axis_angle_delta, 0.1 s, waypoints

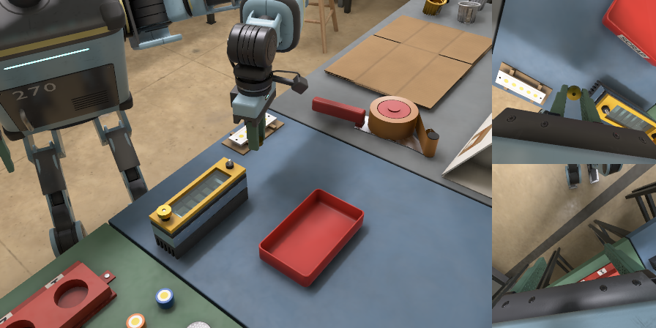R 394 -177 157, 0 0 -100, 0 100 0, 110. L 473 339 102, 0 -1 -100, 70 -71 1, 25. Base. Camera 1181 37 715, -70 27 -66, 40 91 -5

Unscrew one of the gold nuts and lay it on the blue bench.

right position: 0.0 0.0 0.0
left position: -1.0 2.2 -3.3; rotation: 0.01 0.01 -1.00 15.2; gripper: 1.9
